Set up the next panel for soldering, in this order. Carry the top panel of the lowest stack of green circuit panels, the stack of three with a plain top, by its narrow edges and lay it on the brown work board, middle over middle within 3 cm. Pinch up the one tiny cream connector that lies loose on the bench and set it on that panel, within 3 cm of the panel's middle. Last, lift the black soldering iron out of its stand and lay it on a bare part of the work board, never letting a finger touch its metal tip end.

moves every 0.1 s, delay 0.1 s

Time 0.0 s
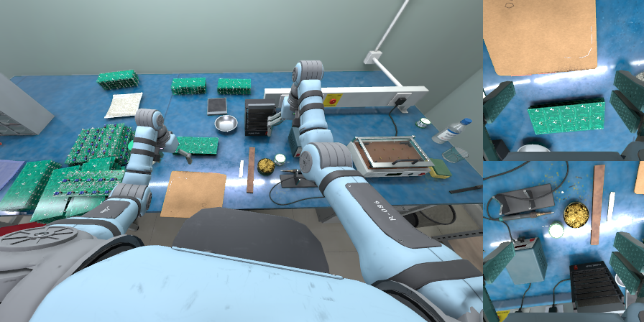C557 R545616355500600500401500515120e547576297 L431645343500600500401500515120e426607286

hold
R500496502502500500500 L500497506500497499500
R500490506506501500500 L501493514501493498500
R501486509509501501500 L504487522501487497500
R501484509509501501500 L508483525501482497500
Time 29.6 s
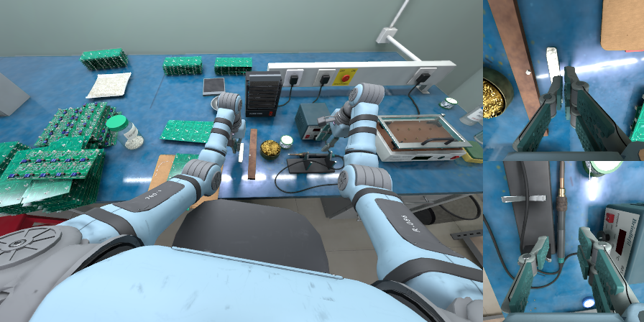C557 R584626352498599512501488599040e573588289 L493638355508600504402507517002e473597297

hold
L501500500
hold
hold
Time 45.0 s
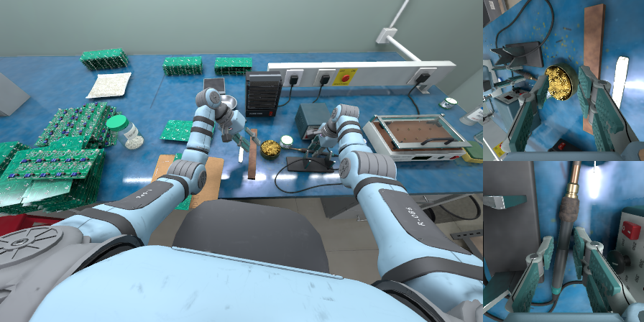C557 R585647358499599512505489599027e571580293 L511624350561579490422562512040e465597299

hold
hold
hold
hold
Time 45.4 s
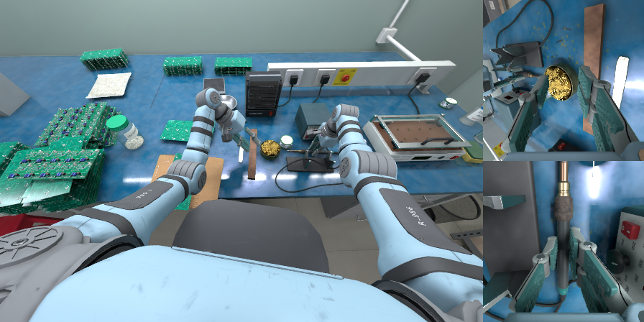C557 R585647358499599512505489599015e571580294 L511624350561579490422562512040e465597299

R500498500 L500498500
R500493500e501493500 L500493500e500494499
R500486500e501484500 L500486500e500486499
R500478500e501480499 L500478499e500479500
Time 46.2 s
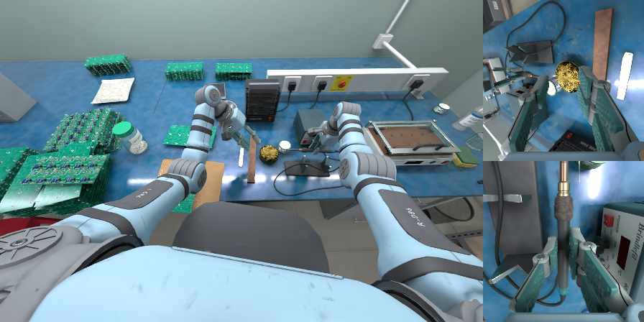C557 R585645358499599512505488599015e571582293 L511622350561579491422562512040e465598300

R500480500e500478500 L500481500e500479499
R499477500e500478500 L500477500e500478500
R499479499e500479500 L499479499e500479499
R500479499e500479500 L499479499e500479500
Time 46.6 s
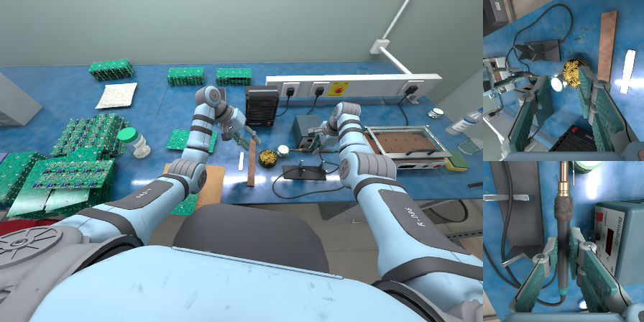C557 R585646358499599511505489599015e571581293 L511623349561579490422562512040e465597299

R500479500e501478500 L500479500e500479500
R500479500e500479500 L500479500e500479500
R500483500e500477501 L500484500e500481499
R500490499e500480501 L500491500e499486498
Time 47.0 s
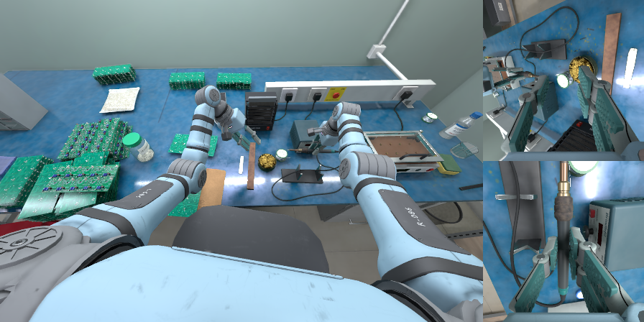C557 R585646358499599512505489599015e571582293 L511622350561579490422562512040e465598299

hold
hold
hold
R500499501
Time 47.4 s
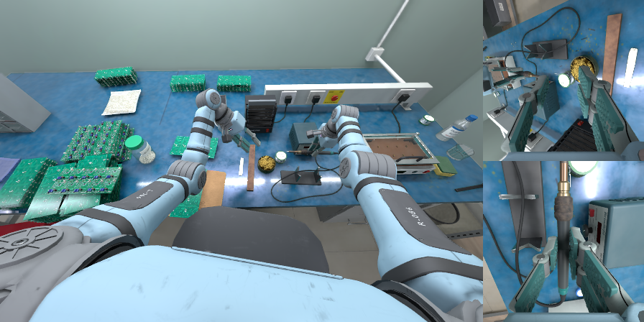C557 R585648358499599511505489599015e571580293 L511625350561579490422562512040e465598299

hold
R498497497501499500500
R493492489503496500500
R487488477505493500500
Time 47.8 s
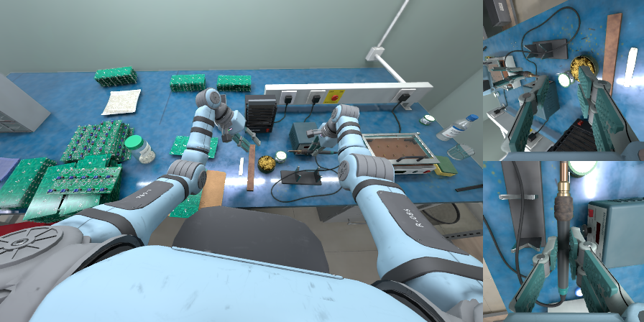C558 R584646356499599514503486599015e570587289 L511625350561579490422562512040e465597299

R481483466506489500500
R475482460506485500500
R467483461507481501500
R462487468507479502500
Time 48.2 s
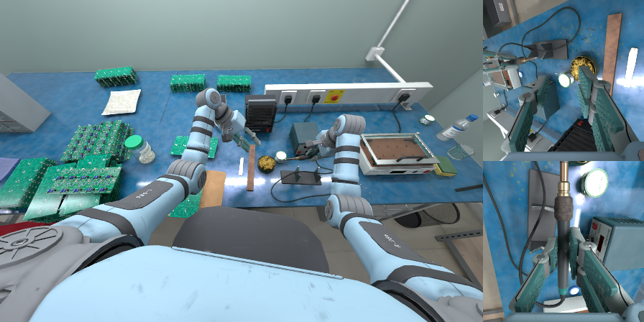C557 R575640344497597524487476596015e568604277 L511625350561579490422562512040e465597299

R458492476508477503500
R457496484507476504500
R456497486507474505500
R459498489507474505500
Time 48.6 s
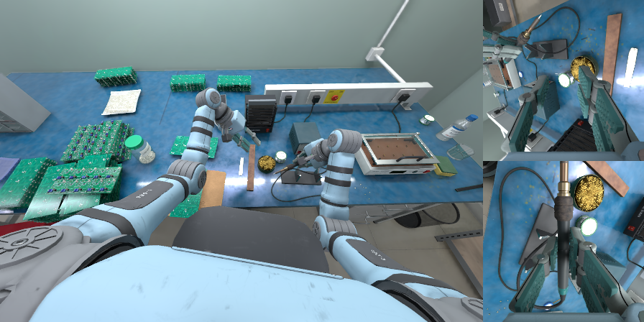C557 R556636334483593533454463581015e558614264 L511625350561579490422562512040e465597299

R462500492506474506500
R467503497504474506500 L501501499
R470505500504473505500 L504505499
R472506502504474505500 L507509499
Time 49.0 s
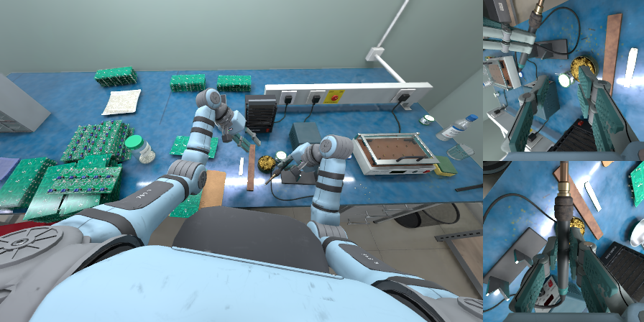C557 R542637332464589529431454556015e554615263 L512625350561579490422562512040e465598299

R473505502503474505500 L508510499
R473505502503474505500 L508510499
R474505502503475505500 L507509498
R478505501502479505500 L507509498
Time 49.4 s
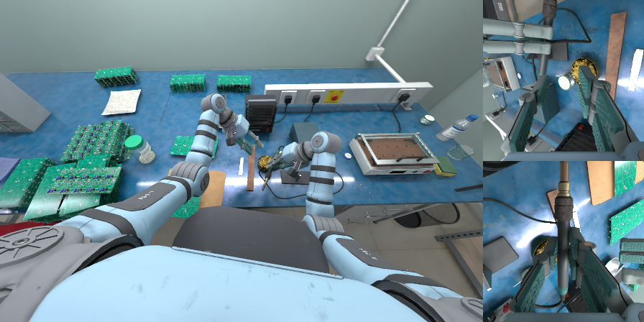C557 R532640333451585518420448530015e552613266 L515629349561579490422562512040e467598298

R484503501501484503500 L507509499
R489501500501490502500 L506507499
R495500500501495501500
L500501499
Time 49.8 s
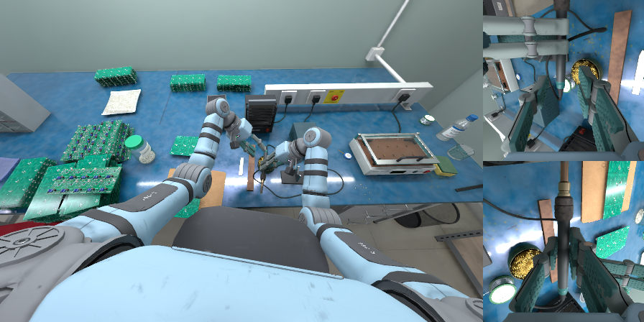C557 R526641333445583509418444512015e551610271 L518633349561579490422562512040e469599297

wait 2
L500499500
hold
L500498499
L499498498
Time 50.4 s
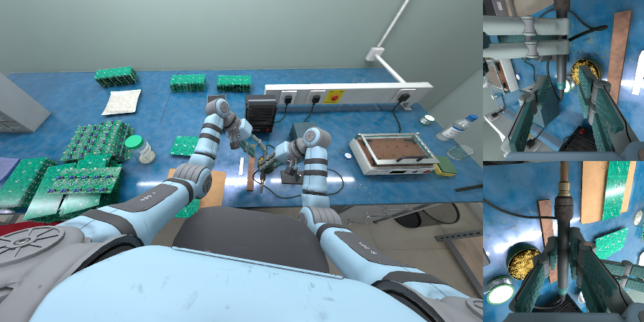C557 R526641333445583509418444512015e551610271 L517633349561579490422562512040e469599297

L499498498
hold
hold
L505506499500500500496
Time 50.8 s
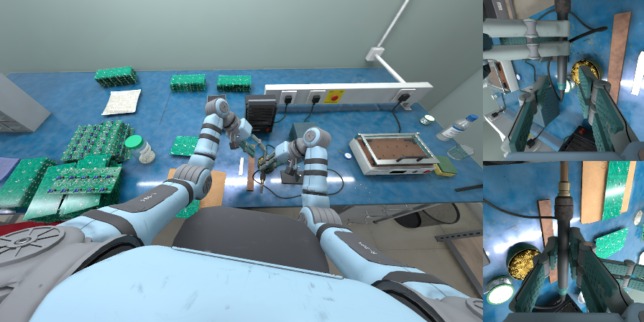C557 R526641333445583509418444512015e551610271 L517632348561579490422562512040e468599296

L510512498
L513515497
L513516496
L512515496
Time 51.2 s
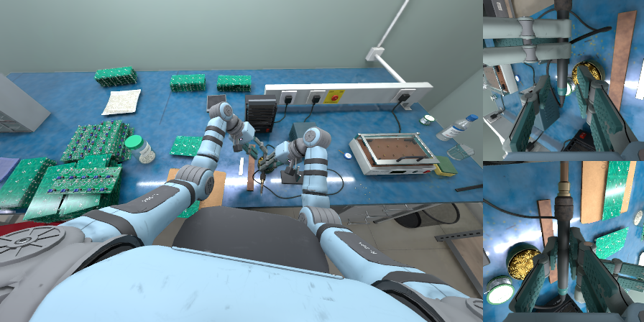C557 R526641333445583509418444512015e551610271 L521636347561579490422562512036e470599296

L510513497
L506507499
hold
hold
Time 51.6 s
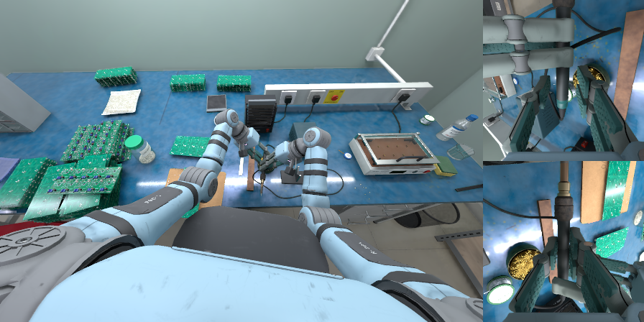C557 R526641333445583509418444512015e551610271 L525641346561579490422562512036e472599295

hold
hold
L500500499500500500464
hold
hold
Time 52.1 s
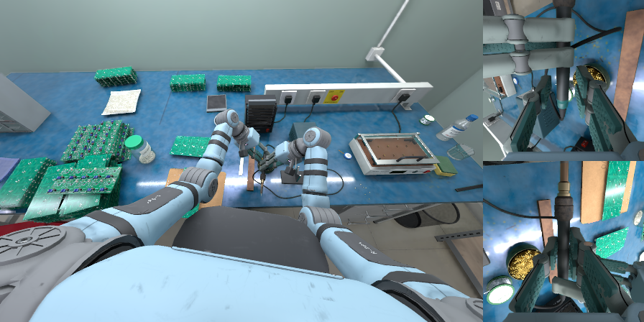C557 R526641333445583509418444512015e551610271 L525641346561579490422562512019e473599294

hold
hold
hold
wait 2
R500499500500501500529
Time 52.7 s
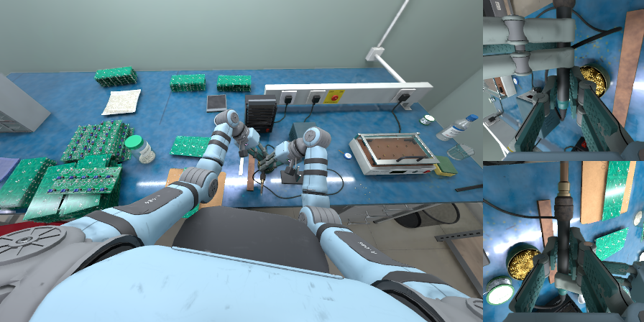C557 R526641333445583508418444512015e551610271 L525641346561579490422562512015e473600294

hold
hold
hold
hold
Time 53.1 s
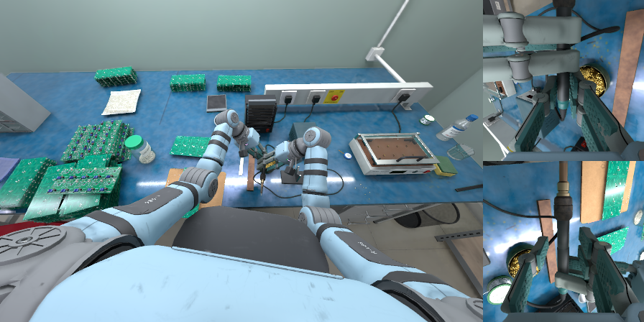C557 R526641334445583509418444512044e551610271 L525642346561579490422561512015e473600294

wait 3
R503496499
R508488498
R514480498 L494500500500500501500
R520474498501499501500 L484500500501499504500
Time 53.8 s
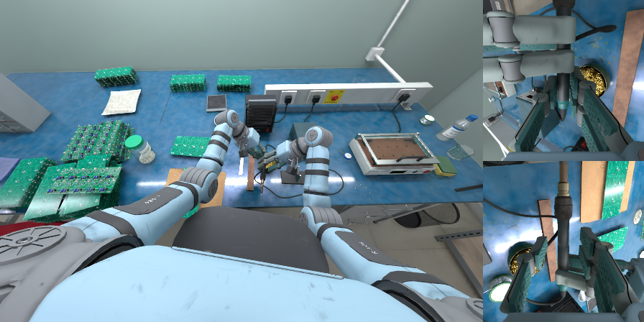C557 R528638333445583509418444513044e553610272 L525641346561579490422561512015e472600294

R527476500503500500500 L471501500501499507500
R535483506505500498500 L459503501501498510500
R541490507506500496500 L451504501501498512500
R542496504506501494500 L447504501501498514500
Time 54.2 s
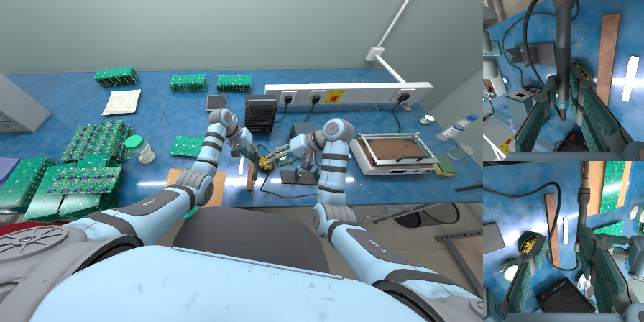C557 R540629334446583514417445509044e565608273 L511642347552585494416552511015e467604292

R536499499505501493500 L448506499501498515500
R526500495503501494500 L450511497500497515500
R516501494502501496500 L452520494500497517500
R507501497 L457529491500497518500
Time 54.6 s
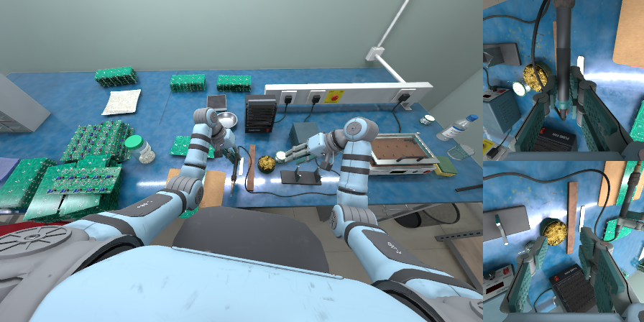C557 R554629333453586520413451507044e572608270 L490646346534594497406534509015e459607290

L463535488500496518500
L466538487500496518500
L472537488500497515500
L479535490500498511500
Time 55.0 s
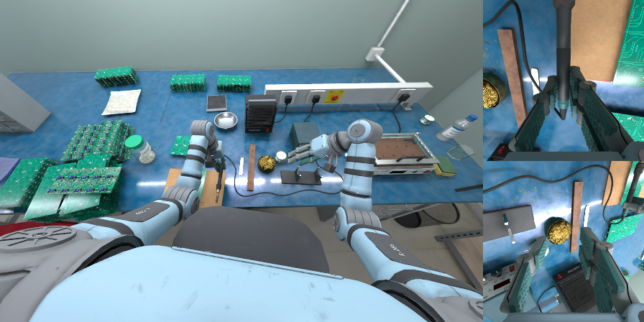C557 R555629333454587520413452507044e573608270 L475660342511599498401511504015e459612283

L486531493500498506500
L490529495500499503500
L494524497
L498517498
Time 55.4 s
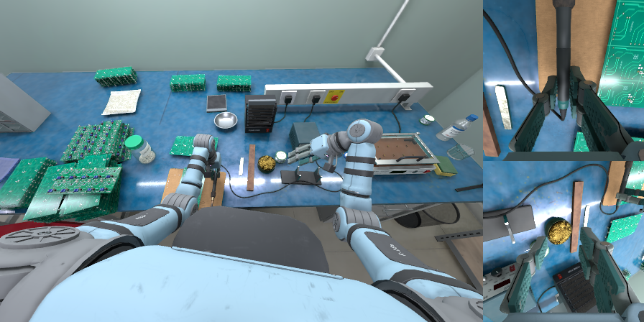C557 R555629333454587520413452507044e573608270 L469673339503600498400503502015e457614281

L500510499
hold
hold
L501500500
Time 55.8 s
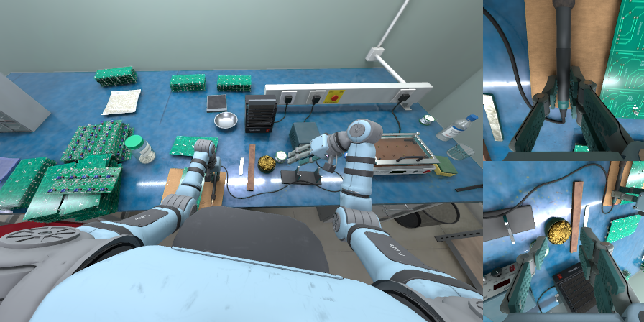C557 R555629333454587520413452507044e573608270 L469677339503600498400503502015e457614281

hold
hold
hold
L500500500499500500510
L500500500499500500509
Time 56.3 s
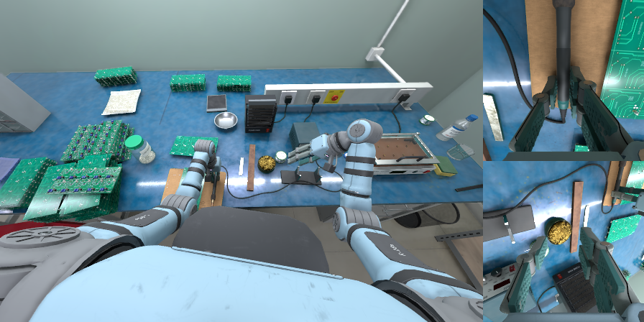C557 R555629333454587520413452507044e573608270 L469677339503600498400503502020e457614281

hold
hold
L500500500500500500512
hold
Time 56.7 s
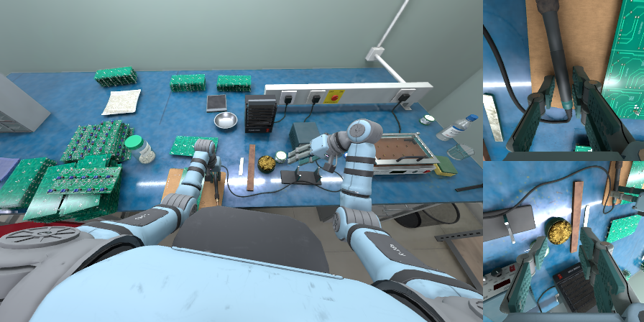C557 R555629333454587520413452507044e573608270 L469677339503600498400503502024e457614281

hold
hold
L500495499
L500487499
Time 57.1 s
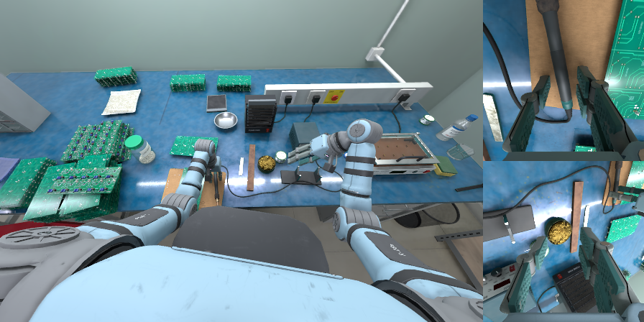C557 R555629333454587520413452507044e573608270 L469676339503600498400503502036e457614281

L499480499501500500514
L498476499
L495472497503501499500
L490467493507502498500
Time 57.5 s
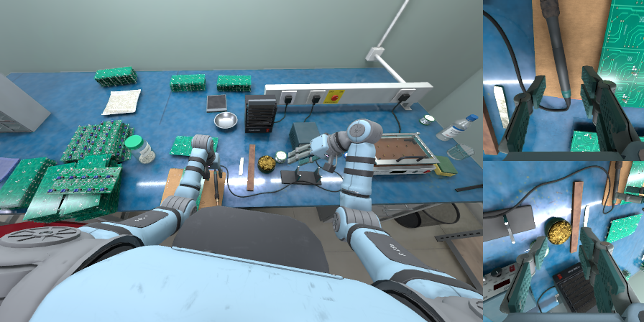C557 R555629333454587520413452507044e573608270 L469668339504600500400504502050e457615280

L486463490509502497500
L484462489510502497500
L486467490509502497500
L489474493506502498500
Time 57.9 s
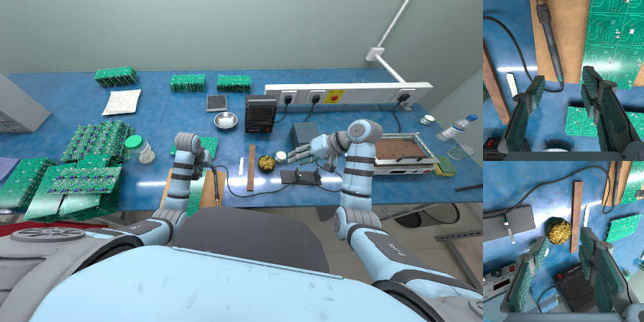C557 R555629333454586520413452507044e573608270 L463653335508599514400507506050e451618273

L493484496503501499500
R500500500 L497494498501501500500
hold
L500500500
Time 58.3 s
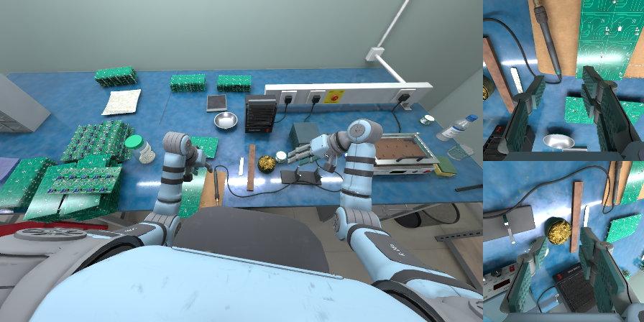C557 R555629333454587520413452507044e573608270 L461647333510598519401508508050e446619270

hold
hold
hold
hold
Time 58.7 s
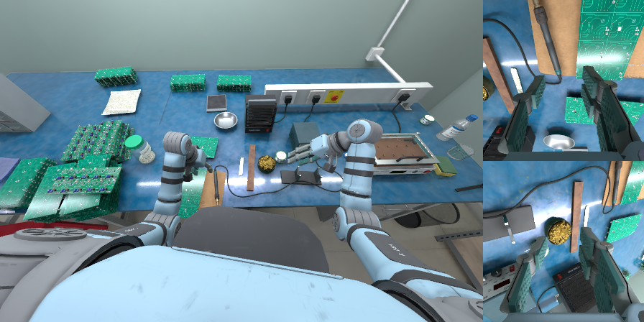C557 R555629333454587520413452507044e573608270 L461647333509598519401508508050e446619271

hold
hold
hold
hold
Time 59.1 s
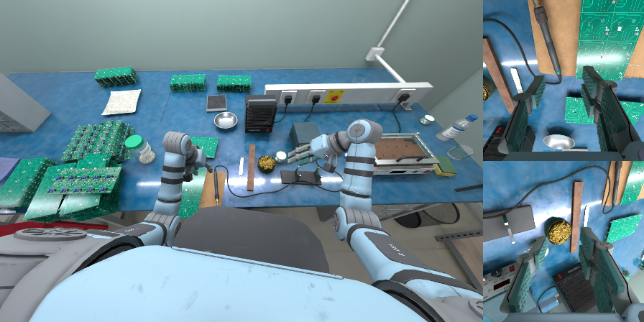C557 R555629333454587520413452507044e573608270 L461647333509598518401508508050e446619271

done
